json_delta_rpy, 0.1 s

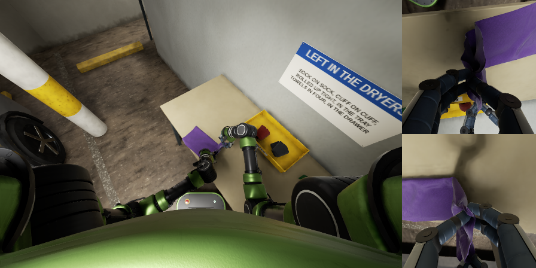R 449 -146 982, -7 7 -100, -65 -76 -1, 0, tips 0 -6 145, 12 6 147, -12 5 145. L 368 -65 982, 31 -31 -90, 89 44 15, 0, tips 0 6 146, 12 -6 147, -12 -6 147. Base. Head 0 63. Camera 95 -1 1814, 45 0 -89, 0 -100 0

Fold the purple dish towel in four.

{"right": {"position": {"x": -1.1, "y": -1.2, "z": 0.3}}, "left": {"position": {"x": -1.1, "y": -1.2, "z": 0.3}}, "base": {"forward": 3.4, "left": 3.0, "turn_left": 0.0}}
